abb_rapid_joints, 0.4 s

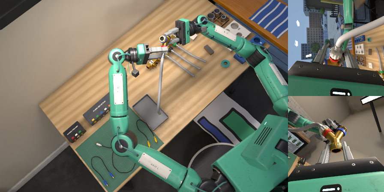R joints 75 24 -48 77 -25 47 -129, 687 -3 1337, -3 94 34, 48 -28 83, 33. L joints 99 27 -69 63 -21 86 -159, 634 55 1349, -40 -89 -22, 18 15 -97, 50. Torso joints 615. Camera 150 370 2332, 35 -12 -93, -57 -82 -11
T_ROB_R: MoveAbsJ [75.1,24.1,-48.1,77.4,-24.6,46.6,-129.2], vmax, fine, tool0;
T_ROB_R: g_MoveTo 33.2;
T_ROB_L: MoveAbsJ [98.9,27.5,-69.2,62.6,-20.7,85.6,-158.5], vmax, fine, tool0;
T_ROB_L: g_MoveTo 50.0;
Set_torso [614.8];

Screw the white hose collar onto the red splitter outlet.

T_ROB_R: MoveAbsJ [74.8,24.2,-48.1,77.6,-24.1,46.4,-129.5], vmax, fine, tool0;
T_ROB_R: g_MoveTo 0.0;
T_ROB_L: MoveAbsJ [76.0,28.0,-55.5,76.4,6.2,63.7,-158.1], vmax, fine, tool0;
Set_torso [617.0];
